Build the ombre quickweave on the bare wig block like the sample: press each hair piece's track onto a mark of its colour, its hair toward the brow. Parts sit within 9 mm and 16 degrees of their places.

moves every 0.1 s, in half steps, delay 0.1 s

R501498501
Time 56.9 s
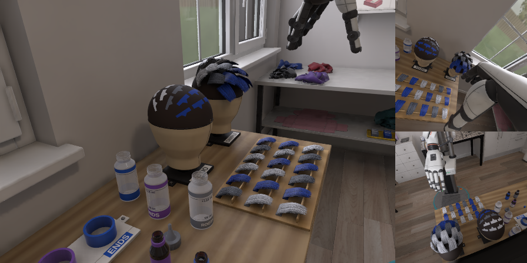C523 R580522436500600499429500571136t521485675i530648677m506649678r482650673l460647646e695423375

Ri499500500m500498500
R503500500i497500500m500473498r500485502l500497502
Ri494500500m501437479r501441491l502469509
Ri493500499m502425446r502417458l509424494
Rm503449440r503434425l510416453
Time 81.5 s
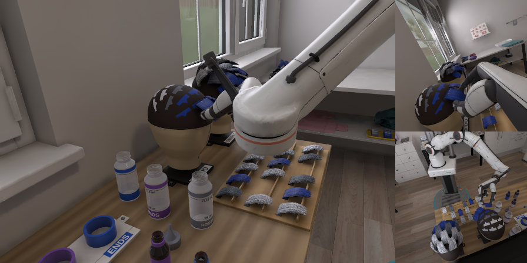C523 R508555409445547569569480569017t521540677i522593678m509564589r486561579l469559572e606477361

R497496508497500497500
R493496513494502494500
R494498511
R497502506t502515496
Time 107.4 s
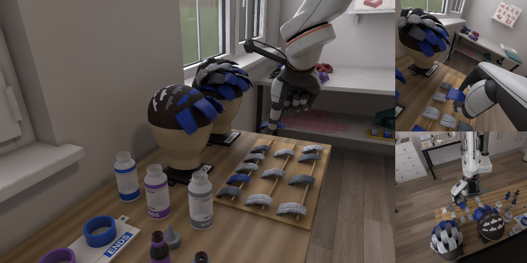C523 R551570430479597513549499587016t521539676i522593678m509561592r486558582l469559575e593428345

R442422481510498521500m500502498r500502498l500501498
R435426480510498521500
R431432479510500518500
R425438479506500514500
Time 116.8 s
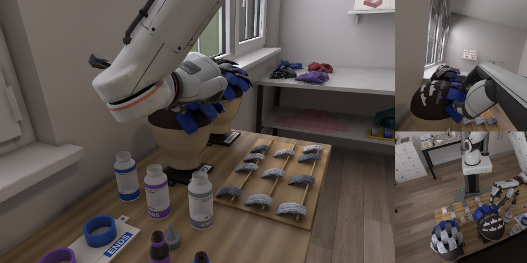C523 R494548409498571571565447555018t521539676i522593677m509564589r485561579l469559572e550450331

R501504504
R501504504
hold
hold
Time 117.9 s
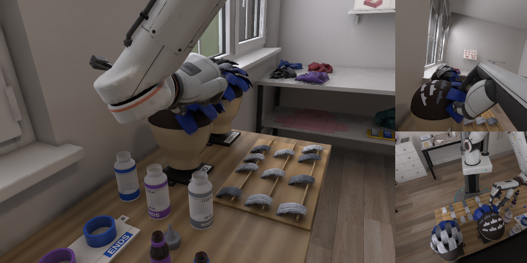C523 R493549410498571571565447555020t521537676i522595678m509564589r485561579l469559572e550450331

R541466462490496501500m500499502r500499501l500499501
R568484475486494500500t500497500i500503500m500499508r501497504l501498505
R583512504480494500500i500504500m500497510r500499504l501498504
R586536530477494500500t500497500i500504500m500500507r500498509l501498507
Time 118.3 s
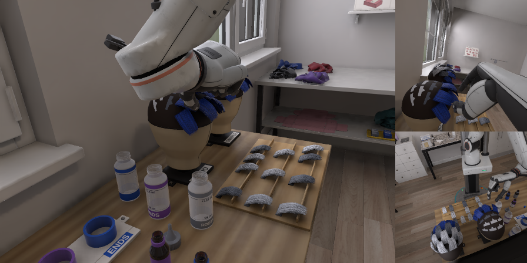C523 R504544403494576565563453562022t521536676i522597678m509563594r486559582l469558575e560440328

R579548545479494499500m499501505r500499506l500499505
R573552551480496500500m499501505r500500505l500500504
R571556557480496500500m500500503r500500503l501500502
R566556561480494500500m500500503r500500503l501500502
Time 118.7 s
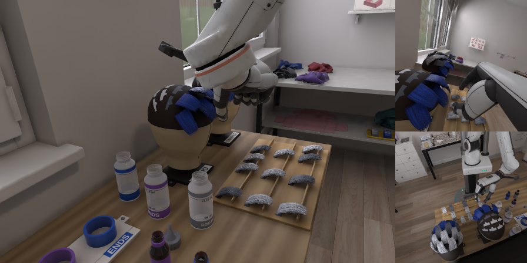C523 R520556412492586551560463571025t521534676i522600678m509562602r486558590l469556581e571434333

R562556562480494500500m500500503l501500502
R561560564479494501500r500499502l501500502
R559560565480494500500l501499501
R556558568480494500500l500499501
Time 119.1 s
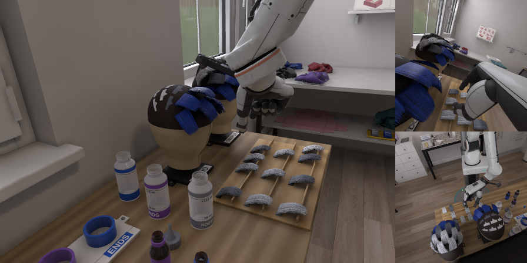C523 R533570425489593536556476579025t521534676i522600678m509562605r486557593l470556584e575434342

R554562571480492500500
R549562572480492500500
R546562575482494499500
R541560575483494500500
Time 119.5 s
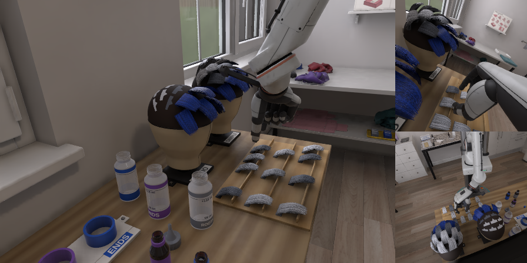C523 R543583438487597521552488585025t521534676i522600678m509562605r486557594l469555585e578438355

R529554569484494501500
R515542561489496500500
R504522538493498499500
R497506517
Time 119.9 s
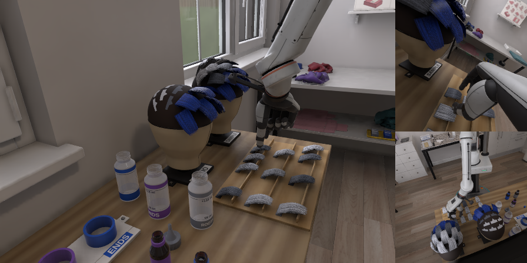C523 R549596453486599507548500588025t521534676i522600678m509562605r486557594l469555585e579446369

hold
hold
hold
hold
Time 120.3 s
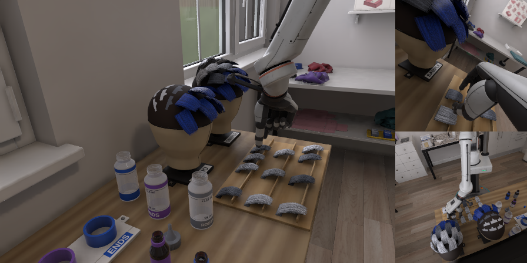C523 R549596454487599507548500588025t521534676i522600678m509562605r486557594l469555585e579447370

R501498501
hold
hold
hold
R506514509
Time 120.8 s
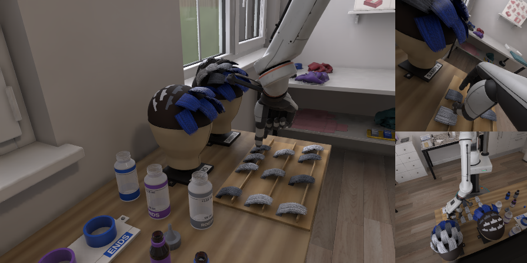C523 R549596454487599507548500588025t521534676i522600678m509562605r486557594l469555585e579447371

R510530518501500501500
R508538514
R503532506t500501500i499499500
R503522500501500501500t500506500i499493500
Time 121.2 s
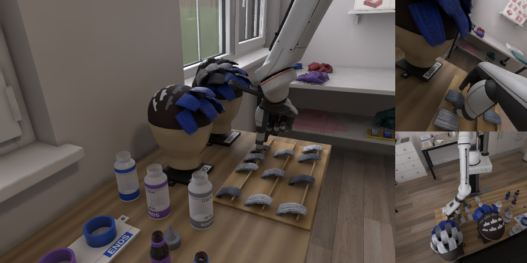C523 R550602457486599507548500588025t521534676i522600678m509562605r486557594l469555585e578451375

R501510499t501500500i500499500
Rt501504500i501495499m500500499r500500499l501500499
Rt500502501i500496500m500500501r500500501l501500500
Ri500497501
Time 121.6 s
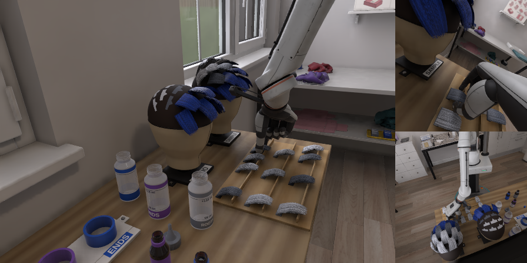C523 R550605457486599508548500588021t522537676i522596678m509562605r486557593l470555584e577453376

R501494499t500501500i499500500m500500501r500501500
R500472497t501506498i501495498m500500497r500501497l500501498
R497442492t501510497i501491497m500499495r500500496l501500496
R487416482t500507498i501493498r500500496l501501496
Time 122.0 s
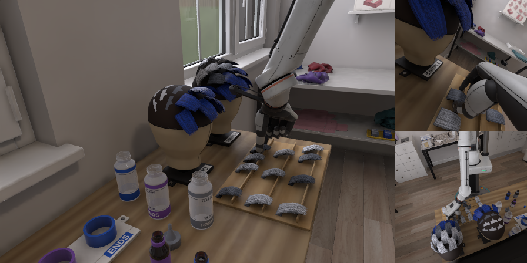C523 R550603457486599508548500588018t522539676i522595678m509562605r486558593l470556584e577452375

R476404476t500507498i501492498m500500495r500500496l501501496
R469406477496500501500t500509498i501491498m500500495r500500496l501501496
R466414483492498503500t501510498i501490498m500500496r500501496l500501497
R472434489487496507500m500500496r500501496l500501497
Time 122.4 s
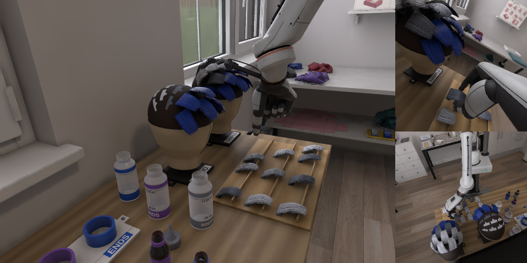C523 R545583453485599508549500587017t521539676i522594677m509562598r486557587l470557578e582440363

R479452493483496511500t501512498i501489498m500500496r499501496l500501497
R482460499480498514500i501488497m500500496r499501496l500501497
R480460500480496514500t501512497m500501496r499501497l500501497
R477460500477496514500
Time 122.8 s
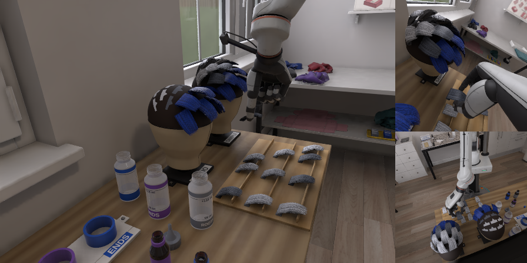C523 R539572451478598497547513588016t521540676i521594678m509561593r486558582l470558574e586436358

R476460499477496514500m500502498r500502498l500501499
R472456500477494517500
R467452501474494520500
R460450503470494521500
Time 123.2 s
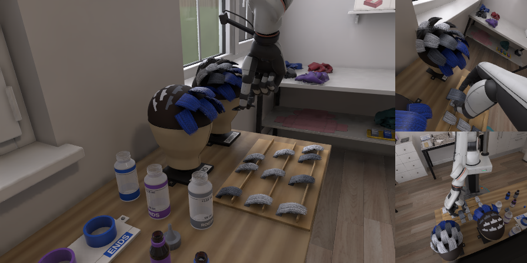C523 R533563450469593481542531585017t521540676i521594677m509564589r486560580l469560572e589435359

R453450504469494523500
R448454504469494523500
R445456504467494524500
R439462504467494527500
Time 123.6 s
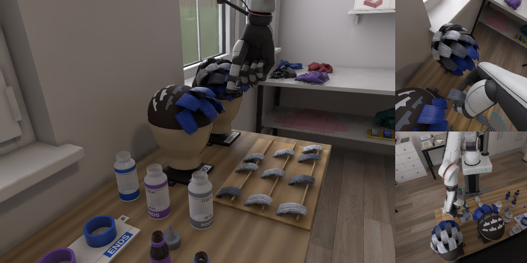C523 R523552449457581461533555577017t522540676i521594677m509564589r486560580l469560572e589438365

R441472503469494525500
R448496498473496521500
R459518496477496517500
R475520491486498511500
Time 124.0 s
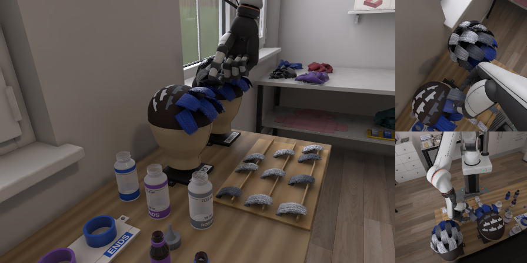C523 R509546449448563443520575564017t522540676i521594677m509564589r486560580l469560572e586447375

R490510493
hold
R500500497
hold
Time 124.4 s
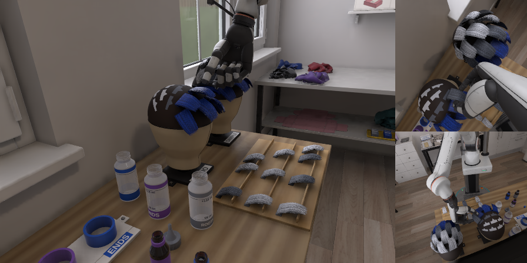C523 R506549448445557438515579559017t521540676i521594677m509564589r486560580l469560572e584451378

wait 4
R500498497
hold
hold
Rt500512497r500501499
hold
hold
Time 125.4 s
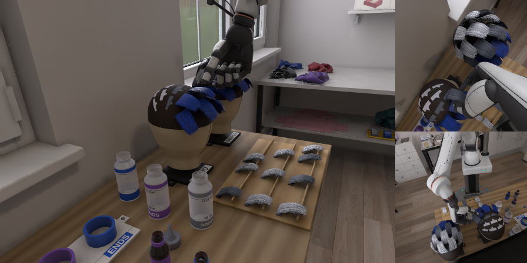C523 R505549447445557438515579559017t521540676i521594677m509564589r486561579l469560572e584451378

R494498500
R487498501
R489500500
R496500496
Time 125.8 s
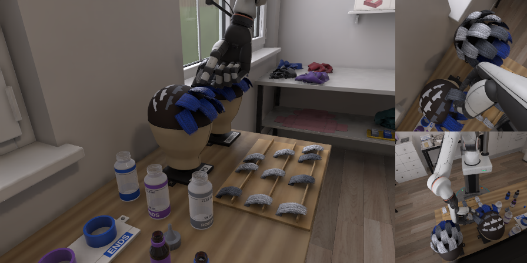C523 R504549448445557438515579559017t521540676i521594677m509564589r486561579l469560572e583451378

R499502496
R497502494
R499504493
R499502493
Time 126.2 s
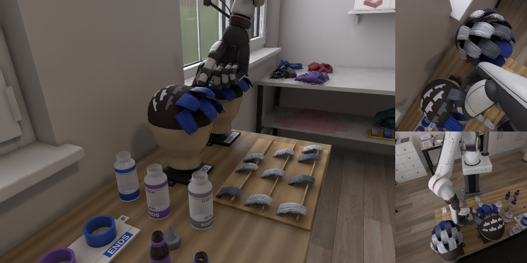C523 R503550447445557438515579559017t521540676i521594677m509564589r486561579l469560572e583452378

hold
R499502493
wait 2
R500502494t500506499i501494499
R501500496t500499500i500499500
Ri500501500
R503496500t500499500i500501500
R514478511501500499500
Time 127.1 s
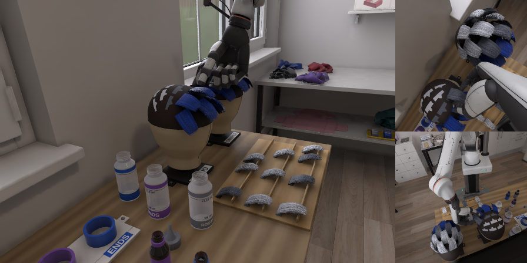C523 R503550447445557438515579559019t521538676i521595678m509564589r486561579l469560572e583452378

R530464524506500494500
R555468516516502487500
R574490497523502477500t500497500i500502500m500499506r500498505l501497503
R579512480527502473500t500496500i500503500m500499508l500498504
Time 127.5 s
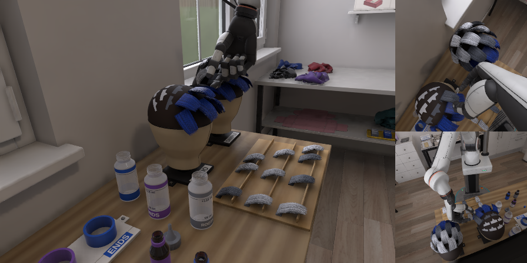C523 R509545451448562442519575563020t521538676i521595678m509564589r486561579l469560572e585448376

R574528475527502473500i500503500m500499505r500498510l501497508
R571540469527500473500t500498500m500497506r500498507l500499505
R569546468527500473500i500501500m500498506r499500505
R569550468528502472500r500500503l501500502
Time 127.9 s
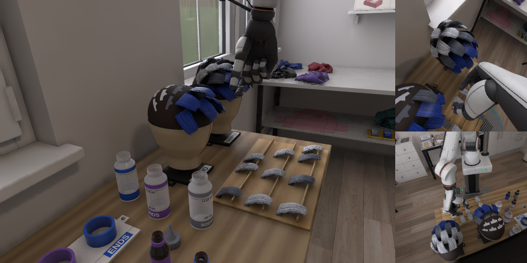C523 R528553447462583459534554577024t521534676i521599678m509560599r486558590l469556580e590438364

R568550469527502470500m499500503r500500503l501500502
R562550469526502472500m499501503l501500502
R558548470526502475500r500499502l500500502
R552546473524500476500m500501502
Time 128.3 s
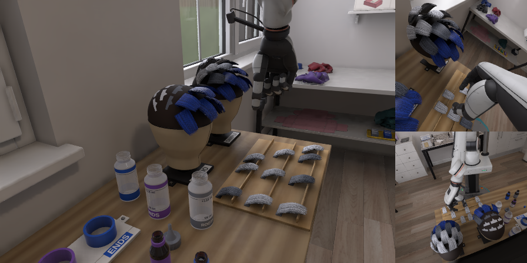C523 R544564442479595478544530585025t521534676i521600678m509560604r486558593l470556583e592433355

R548544475523500477500m500501502l501499502
R548544475521502479500
R547544476520502480500
R557552478516502484500
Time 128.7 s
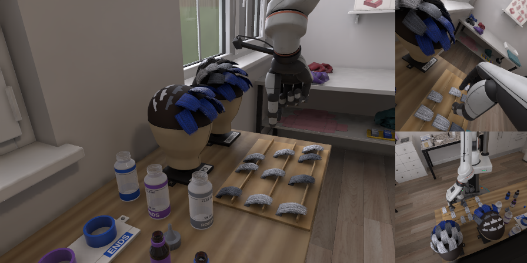C523 R555574438493600494547509588025t521534676i521600678m509561605r486557594l470555585e591432352

R567560476510500490500
R578566479506500494500
R583568485
R579562495
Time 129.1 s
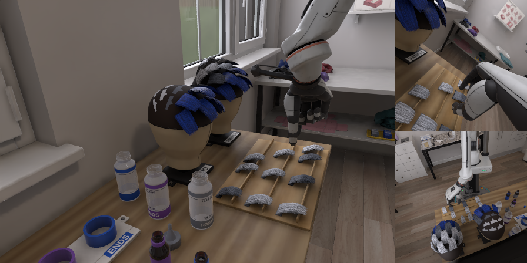C523 R571587434500600500548500588025t521534676i521600678m509561605r486557594l470555585e589434356

R565548503
R541526507
R518508507
hold
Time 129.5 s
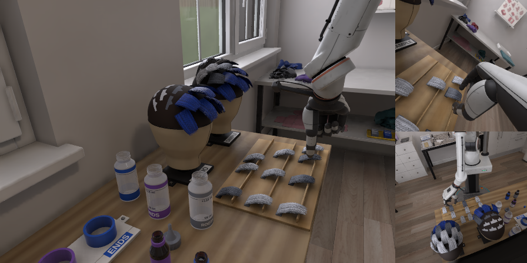C523 R582596435499600500548500588025t521534676i521600678m509561605r486557594l470555585e591438364

hold
R500498500
hold
hold
hold
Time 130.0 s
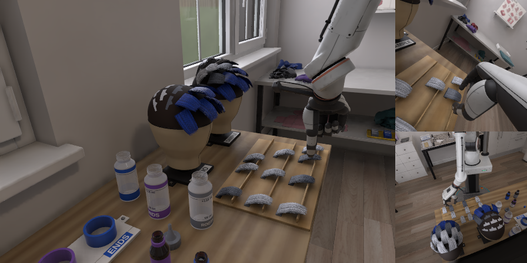C523 R583596436500600500548500588025t521534676i521600678m509561605r486557594l470555585e591438365

R506514509
R510530516501500501500
R507538513
R503534506t501501500i500498500
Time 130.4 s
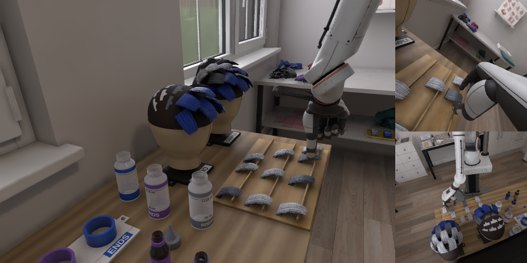C523 R584600438499600500548500588025t521534676i521600678m509561605r486557594l470555585e590440368

R501520501t501507500i500492500
R501510499t501500500i500499500
Rt500504499i500495499m500500498r500501498l500501498
Rt500502500i500496500m500501500r500501500l500501500
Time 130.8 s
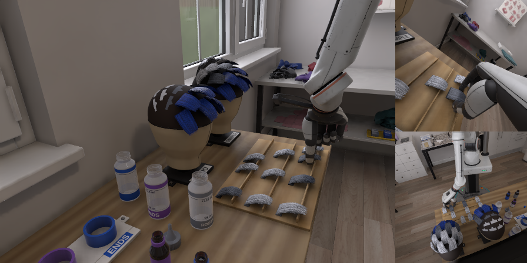C523 R584605438499600500548500588021t522537676i522597678m509561605r486557594l470555585e589444373

Rt500502501
R501494499t500499501i500499500m500500501
R500472497t500505499i500495498m500500497r500500497l500500498
R497444497503502500500t500511497i501490497m500500495r500500496l501500496
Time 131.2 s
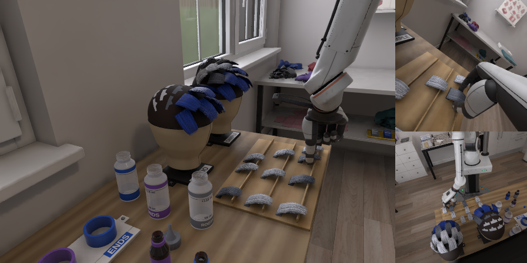C523 R584604438499600501548500588019t522537677i522594678m509562605r486558594l470556585e589444372

R486420497507504499500t501512497r500500496
R473408496510506496500t501513497i502488497m500500495r500500496l501501496
R458404494509506494500m500500496r500500496
R445410496507506496500m500500496r500500496l500501497
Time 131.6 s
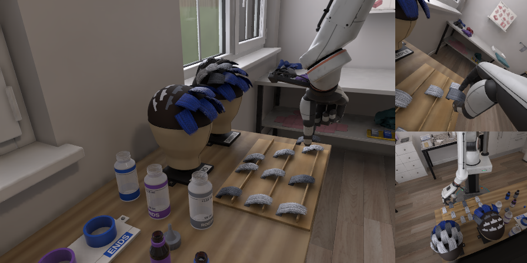C523 R580586438501600507551493586017t521539676i522593677m509562598r486558588l470557579e591435360

R435416497504506499500m500500496r499501496l500501497
R432422497501506499500
R426424500499506501500m500500496r500501496l500501497
R421428500497506503500m500500496r500501496l500501497
